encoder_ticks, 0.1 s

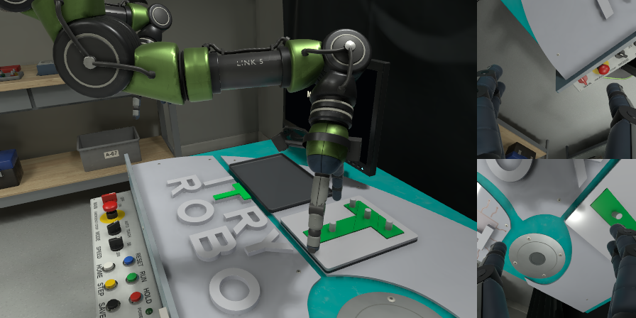R joints 63 11 81 -37 -108 -70, 215 -625 137, 0 0 -100, 100 0 0, 126, tips 0 -75 146, 12 74 147, -12 74 147. L joints -29 42 39 20 -116 32, 545 -78 181, 0 0 -100, -100 0 0, 126, tips 0 75 145, 12 -74 147, -12 -74 147. Torso joints 816. Camera -267 -694 459, 83 36 -42, 38 -92 -5
2766,2172,2965,1625,818,1255,126,0,-75,146,12,74,147,-12,74,147,1717,2524,2490,2279,733,2414,126,0,75,145,12,-74,147,-12,-74,147,816

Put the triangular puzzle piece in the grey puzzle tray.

2767,2172,2963,1626,819,1254,126,0,-75,146,12,74,147,-12,74,147,1716,2527,2485,2278,735,2414,126,0,75,145,12,-74,147,-12,-74,147,816
